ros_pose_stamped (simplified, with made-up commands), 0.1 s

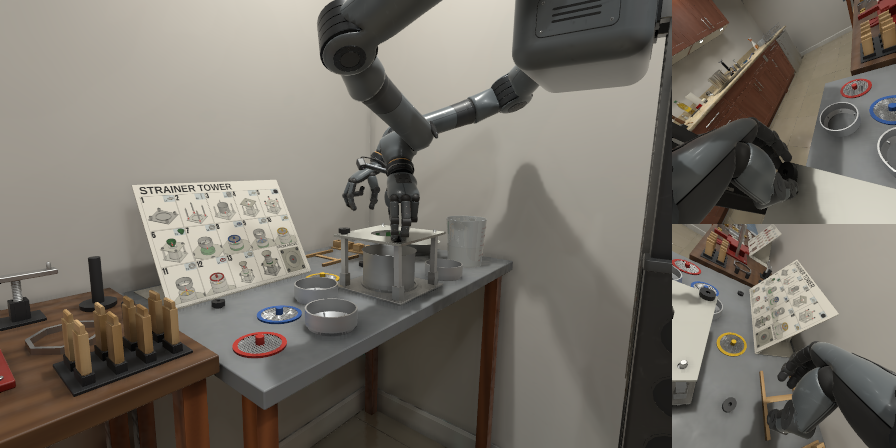R 625 -226 186, -1 -2 -100, 67 74 -2, 40, tips 16 18 123, 26 75 124, 6 75 125, -13 40 67. L 371 22 163, -1 2 -100, 63 -77 -3, 24, tips 16 -26 124, 25 -67 124, 6 -67 125, -14 -43 56. Base. Camera -35 775 312, 60 -79 -15, -80 -61 0
right_pose: {position: {x: 0.6253, y: -0.2260, z: 0.1861}, orientation: {x: 0.361, y: 0.932, z: -0.010, w: 0.000}}
right_gripper: {position: 0.0405}
right_thumb: {thumb_x: 0.0164, thumb_y: 0.0181, thumb_z: 0.1234}
right_index: {index_x: 0.0261, index_y: 0.0749, index_z: 0.1245}
right_middle: {middle_x: 0.0056, middle_y: 0.0752, middle_z: 0.1247}
right_ring: {ring_x: -0.0131, ring_y: 0.0402, ring_z: 0.0668}
left_pose: {position: {x: 0.3708, y: 0.0223, z: 0.1627}, orientation: {x: -0.942, y: -0.335, z: 0.003, w: 0.013}}
left_gripper: {position: 0.0245}
left_thumb: {thumb_x: 0.0158, thumb_y: -0.0258, thumb_z: 0.1238}
left_index: {index_x: 0.0253, index_y: -0.0666, index_z: 0.1244}
left_middle: {middle_x: 0.0056, middle_y: -0.0670, middle_z: 0.1252}
left_ring: {ring_x: -0.0136, ring_y: -0.0433, ring_z: 0.0562}
base: {forward: 0.0000, left: 0.0000, turn_left: 0.000}

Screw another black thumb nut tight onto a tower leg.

right_pose: {position: {x: 0.6252, y: -0.2255, z: 0.1863}, orientation: {x: 0.361, y: 0.932, z: -0.011, w: 0.000}}
right_gripper: {position: 0.0409}
right_thumb: {thumb_x: 0.0161, thumb_y: 0.0183, thumb_z: 0.1234}
right_index: {index_x: 0.0262, index_y: 0.0747, index_z: 0.1245}
right_middle: {middle_x: 0.0056, middle_y: 0.0755, middle_z: 0.1246}
right_ring: {ring_x: -0.0132, ring_y: 0.0402, ring_z: 0.0669}
left_pose: {position: {x: 0.3689, y: 0.0230, z: 0.1657}, orientation: {x: -0.918, y: -0.396, z: 0.000, w: 0.014}}
left_gripper: {position: 0.0271}
left_thumb: {thumb_x: 0.0158, thumb_y: -0.0248, thumb_z: 0.1238}
left_index: {index_x: 0.0253, index_y: -0.0697, index_z: 0.1244}
left_middle: {middle_x: 0.0056, middle_y: -0.0682, middle_z: 0.1248}
left_ring: {ring_x: -0.0135, ring_y: -0.0433, ring_z: 0.0561}
base: {forward: -0.0001, left: 0.0000, turn_left: 0.000}
